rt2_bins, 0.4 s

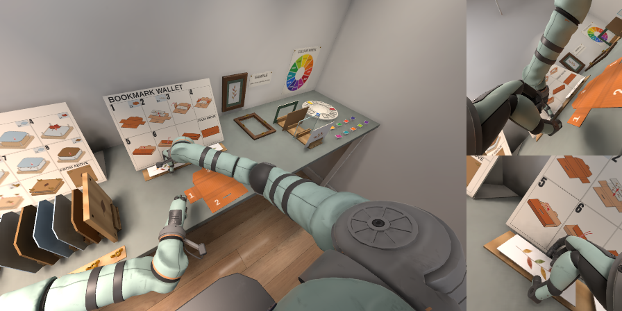R 654 -84 11, 4 26 -97, 100 0 5, 28, tips 13 11 91, 13 68 91, 5 37 59. L 431 -81 68, 65 -30 -70, -63 30 -72, 3, tips 16 -13 104, 16 -27 66, 5 -30 61. Base. Camera 127 -46 578, 57 -41 -72, -53 -85 6

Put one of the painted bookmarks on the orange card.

0 127 127 138 128 128 128 214 128 130 128 129 127 128 128 128 127 128 128 128 128 128 128 247 128 128 128 128 128 128 128 128 128 128 128 128
